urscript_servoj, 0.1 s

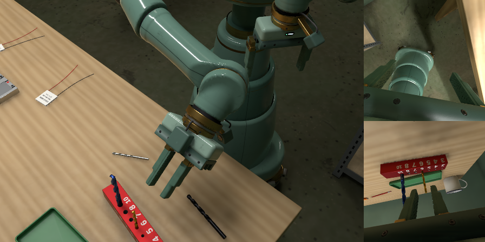R joints 40 23 -51 68 22 -98 123, 575 -340 931, 45 -62 -65, 81 59 0, 26. L joints 33 -5 -57 91 82 -145 121, 344 -53 966, 0 0 -100, 0 -100 0, 110. Torso joints 469. Camera 905 -358 1502, -63 11 -77, 17 99 0
servoj([0.6984, 0.3973, -0.8876, 1.1849, 0.3806, -1.7058, 2.1456]) # right
rq_move(194) # right
servoj([0.5841, -0.0883, -0.9932, 1.5938, 1.4385, -2.5270, 2.1101]) # left
rq_move(0) # left
set_torso([0.469])

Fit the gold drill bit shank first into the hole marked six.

servoj([0.6696, 0.3953, -0.8363, 1.2960, 0.4091, -1.8360, 2.1597]) # right
servoj([0.5844, -0.0884, -0.9934, 1.5933, 1.4375, -2.5263, 2.1094]) # left
